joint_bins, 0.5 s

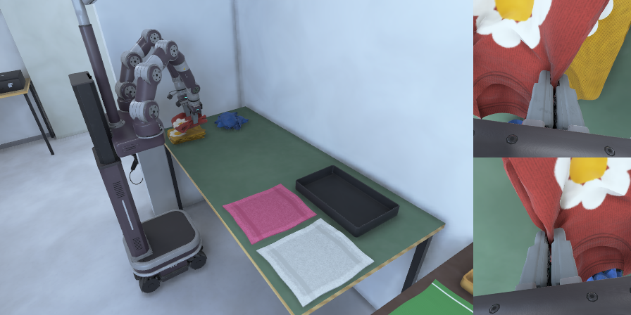R joints -32 26 26 101 31 23 5, 373 64 916, -1 23 -97, 0 97 23, 8. L joints 8 24 19 119 36 23 -42, 375 183 918, 1 -24 -97, 0 97 -24, 7. Torso joints 723. Base. Camera -168 -1497 1629, 39 76 -52, 87 -49 -7

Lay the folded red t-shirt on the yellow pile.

129 127 129 129 130 128 125 14 127 128 128 128 128 128 129 0 128 109 176 127
